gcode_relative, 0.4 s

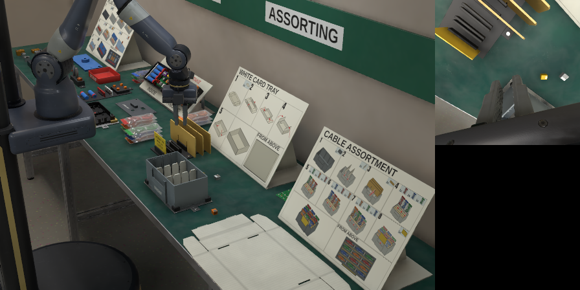R 392 -282 163, 0 -1 -100, 83 -56 0, 16. Base. Camera -443 -1992 1000, 45 78 -44, 87 -50 0

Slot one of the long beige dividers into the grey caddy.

G91 G1 X28.8 Y51.8 Z-13.7 A0.3 B-0.1 C16.2 S16.2
